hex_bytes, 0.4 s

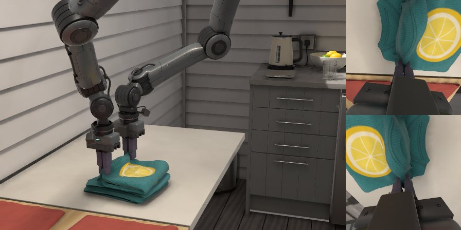R -152 559 1525, 0 100 0, -89 0 45, 11. L -220 558 1389, 0 100 0, 90 0 -44, 8. Base. Camera 647, 0 26 96, 100 1 0

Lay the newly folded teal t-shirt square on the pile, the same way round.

7FA83B8F0800800800EE780A7D18F2800800800F3C800800800
